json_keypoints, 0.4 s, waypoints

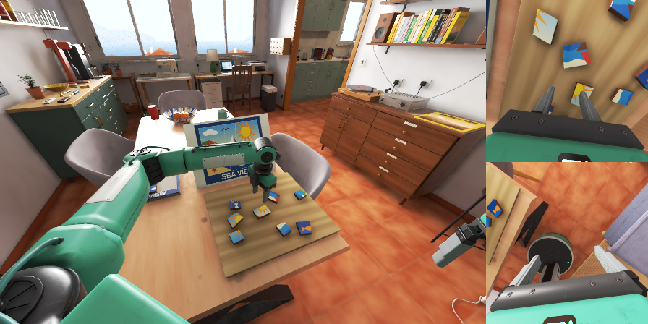R 425 -287 252, 0 0 -100, 0 -100 0, 110. L 610 178 68, 0 1 -100, -50 -86 -1, 50. Base. Camera 135 36 578, 74 34 -58, 41 -91 0
{"right": {"points": [425.1, -286.4, 372.5, 424.9, -221.6, 252.4, 424.8, -351.6, 252.6]}, "left": {"points": [609.7, 177.1, 187.8, 592.0, 147.8, 67.5, 627.3, 208.6, 68.0]}, "base": [0.0, 0.0, 0.000]}

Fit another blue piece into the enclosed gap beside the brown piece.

{"right": {"points": [425.0, -286.9, 372.4, 424.8, -222.0, 252.3, 424.8, -352.0, 252.4]}, "left": {"points": [703.6, 59.2, 178.0, 686.4, 28.9, 58.0, 721.2, 90.0, 58.1]}}
